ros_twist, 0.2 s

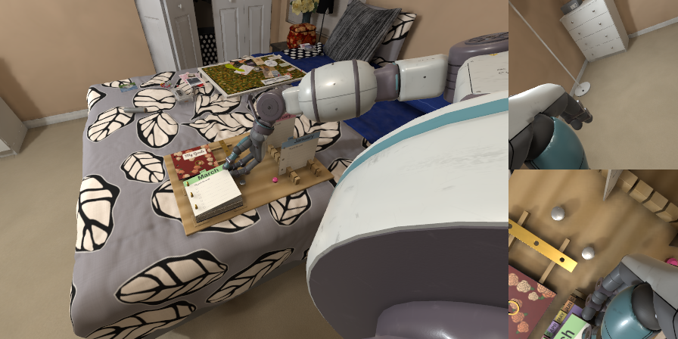R 543 -501 765, 50 72 -48, -27 -39 -88, 7, tips 21 45 153, 34 73 154, 9 73 154. L 789 338 1074, 0 0 -100, -100 0 0, 119, tips 22 14 152, 30 -130 154, 6 -130 154. Base. Head -60 45. Camera 202 -70 1297, 35 -61 -71, -87 -50 0

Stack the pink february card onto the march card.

right_twist: {linear: {x: -0.026, y: -0.035, z: 0.024}, angular: {x: -0.34, y: 0.08, z: 0.03}}
right_gripper: {position: 0.007}
right_thumb: {thumb_x: 0.000, thumb_y: 0.000, thumb_z: 0.000}
right_index: {index_x: 0.000, index_y: 0.000, index_z: 0.000}
right_middle: {middle_x: 0.000, middle_y: 0.000, middle_z: 0.000}
left_twist: {linear: {x: 0.000, y: 0.000, z: 0.000}, angular: {x: 0.00, y: 0.00, z: 0.00}}
left_gripper: {position: 0.119}
left_thumb: {thumb_x: 0.000, thumb_y: 0.000, thumb_z: 0.000}
left_index: {index_x: 0.000, index_y: 0.000, index_z: 0.000}
left_middle: {middle_x: 0.000, middle_y: 0.000, middle_z: 0.000}
cmd_vel: {linear: {x: 0.000, y: 0.000}, angular: {z: 0.00}}
head: {pan: 0.00, tilt: 0.00}
